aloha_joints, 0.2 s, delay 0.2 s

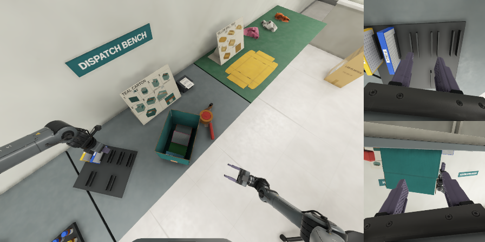R joints 1 45 -66 49 24 76 27, 279 -305 40, 41 91 -7, -89 38 -25, 64. L joints 87 71 -121 97 -56 -5 -89, 392 467 177, 0 -1 -100, -40 -92 1, 41. Torso joints 673. Base. Head 0 64. Camera 222 0 915, 44 0 -90, 0 -100 0
[1.511, 1.243, -2.105, 1.697, -0.984, -0.083, -1.552, 0.44, 0.023, 0.778, -1.160, 0.848, 0.415, 1.330, 0.463, 0.68, 0.673, 0.000, 0.000, 0.000, -0.001, 1.120]

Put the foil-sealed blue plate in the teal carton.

[1.432, 1.299, -2.147, 1.443, -0.865, 0.048, -1.593, 0.44, 0.024, 0.777, -1.159, 0.844, 0.414, 1.332, 0.463, 0.68, 0.673, 0.000, 0.000, 0.000, -0.001, 1.120]
